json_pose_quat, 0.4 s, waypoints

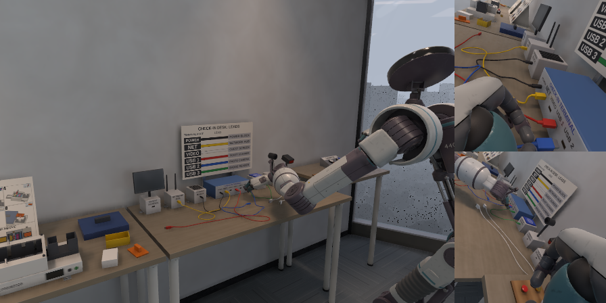R 593 -492 1087, 16 11 -98, 60 78 18, 9, tips 24 37 133, 26 80 135, 8 54 93. L 913 268 846, 75 5 -66, 10 -99 4, 0, tips 25 -45 133, 28 -65 136, 9 -56 79. Base. Camera -479 1378 1425, 81 -55 -18, -56 -83 0
{"right": {"position": [0.593, -0.492, 1.087], "rotation": [0.057, 0.321, 0.942, 0.077], "gripper": 0.009, "thumb": [0.024, 0.037, 0.133], "index": [0.026, 0.080, 0.135], "middle": [0.008, 0.054, 0.093]}, "left": {"position": [0.913, 0.268, 0.846], "rotation": [0.002, -0.910, -0.053, -0.410], "gripper": 0.000, "thumb": [0.025, -0.045, 0.133], "index": [0.028, -0.065, 0.136], "middle": [0.009, -0.056, 0.079]}, "base": [0.000, 0.000, 0.000]}

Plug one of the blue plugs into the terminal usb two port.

{"right": {"position": [0.593, -0.493, 1.087], "thumb": [0.024, 0.036, 0.134]}, "left": {"position": [0.914, 0.267, 0.846], "rotation": [0.002, -0.910, -0.053, -0.411], "thumb": [0.025, -0.050, 0.131], "index": [0.029, -0.061, 0.133], "middle": [0.009, -0.055, 0.079]}}
